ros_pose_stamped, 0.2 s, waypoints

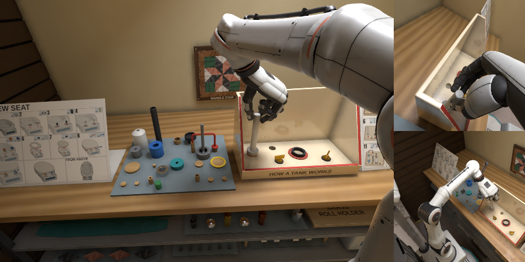R 571 21 201, 21 10 -97, 5 -99 -9, 15, tips 22 50 177, 35 84 178, 9 90 178, -14 57 88, -30 57 79. Base. Camera -14 215 531, 84 1 -54, -2 -100 -5
pose: {position: {x: 0.5714, y: 0.0209, z: 0.2006}, orientation: {x: -0.993, y: -0.020, z: -0.104, w: 0.050}}
gripper: {position: 0.0154}
thumb: {thumb_x: 0.0215, thumb_y: 0.0502, thumb_z: 0.1767}
index: {index_x: 0.0345, index_y: 0.0838, index_z: 0.1783}
middle: {middle_x: 0.0091, middle_y: 0.0899, middle_z: 0.1783}
ring: {ring_x: -0.0137, ring_y: 0.0569, ring_z: 0.0878}
little: {little_x: -0.0304, little_y: 0.0566, little_z: 0.0793}
base: {forward: 0.0000, left: 0.0000, turn_left: 0.000}

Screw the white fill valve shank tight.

pose: {position: {x: 0.5699, y: 0.0200, z: 0.2004}, orientation: {x: -0.971, y: -0.209, z: -0.089, w: 0.074}}
gripper: {position: 0.0203}
thumb: {thumb_x: 0.0215, thumb_y: 0.0472, thumb_z: 0.1767}
index: {index_x: 0.0345, index_y: 0.0869, index_z: 0.1783}
middle: {middle_x: 0.0091, middle_y: 0.0929, middle_z: 0.1783}
ring: {ring_x: -0.0138, ring_y: 0.0567, ring_z: 0.0878}
little: {little_x: -0.0299, little_y: 0.0566, little_z: 0.0795}
base: {forward: 0.0000, left: 0.0001, turn_left: 0.000}
